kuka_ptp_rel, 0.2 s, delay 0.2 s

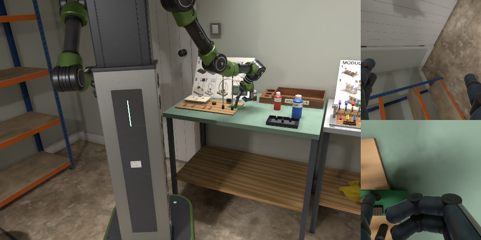R joints 54 28 55 31 -98 67, 417 -615 771, -8 -7 -99, -50 -86 10, 39, tips 0 -78 144, 12 -22 98, -12 -22 97. L joints 1 -50 137 1 -67 -1, 316 222 901, 87 0 -50, -50 0 -87, 126, tips 0 75 145, 12 -74 147, -12 -74 147. Torso joints 657. Base. Camera -1258 -238 1367, 93 3 -37, 1 -100 -6

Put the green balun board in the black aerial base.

R: PTP_REL {A1 1.09, A2 1.31, A3 -2.22, A4 -0.35, A5 0.26, A6 -1.39}
R: GRIP(36.7)
